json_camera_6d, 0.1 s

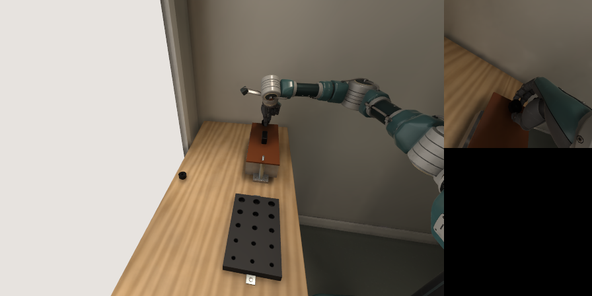R 201 -122 957, 2 81 59, 32 -57 76, 20, tips 11 27 124, 22 64 125, 4 60 125, -10 43 56, -22 42 51. Base. Camera 1439, -1 -81 -59
{"arm": {"position": [0.201, -0.122, 0.957], "rotation": [-0.949, -0.170, 0.267, 0.316, -0.566, 0.761], "gripper": 0.020, "thumb": [0.011, 0.027, 0.124], "index": [0.022, 0.064, 0.125], "middle": [0.004, 0.060, 0.125], "ring": [-0.010, 0.043, 0.056], "little": [-0.022, 0.042, 0.051]}, "base": [0.000, 0.000, 0.000]}

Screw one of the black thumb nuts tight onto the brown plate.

{"arm": {"position": [0.199, -0.123, 0.958], "rotation": [-0.946, -0.174, 0.272, 0.323, -0.565, 0.759], "gripper": 0.005, "thumb": [0.022, 0.057, 0.113], "index": [0.021, 0.047, 0.119], "middle": [0.005, 0.049, 0.119], "ring": [-0.011, 0.043, 0.055], "little": [-0.021, 0.041, 0.051]}, "base": [0.000, 0.000, 0.000]}
